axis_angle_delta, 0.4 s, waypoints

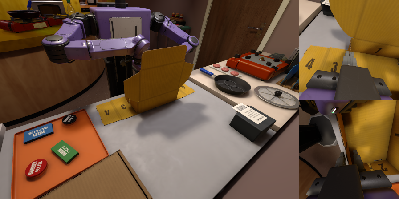R 386 -37 71, -3 1 -100, 100 3 -3, 28. L 475 117 64, 87 3 -50, 3 -100 0, 2. Base. Camera 981 -323 467, -68 40 -62, 49 87 4

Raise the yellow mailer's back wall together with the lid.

right position: 0.1 -2.4 4.3; rotation: 0.36 0.45 -0.82 6.0
left position: -0.1 0.0 -0.4; rotation: 0.00 0.94 -0.33 0.6; gripper: 0.0
base: 0.0 0.0 0.0
